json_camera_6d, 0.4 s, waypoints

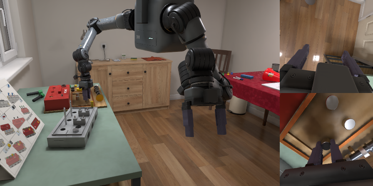R -356 32 1421, -1 95 31, 31 -29 91, 24. L 185 108 595, 5 99 -15, -95 0 -30, 94. Base. Camera 511, 1 -95 -31
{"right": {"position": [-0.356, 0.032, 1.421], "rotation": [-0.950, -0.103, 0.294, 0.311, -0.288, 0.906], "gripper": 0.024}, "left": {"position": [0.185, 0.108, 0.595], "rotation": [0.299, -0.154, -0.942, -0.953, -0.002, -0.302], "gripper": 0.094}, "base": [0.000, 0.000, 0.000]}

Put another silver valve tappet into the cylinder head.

{"right": {"position": [-0.349, 0.007, 1.373], "rotation": [-0.910, -0.136, 0.391, 0.414, -0.274, 0.868], "gripper": 0.018}, "left": {"position": [0.185, 0.108, 0.595], "rotation": [0.299, -0.154, -0.942, -0.953, -0.002, -0.302], "gripper": 0.094}, "base": [0.000, 0.000, 0.000]}
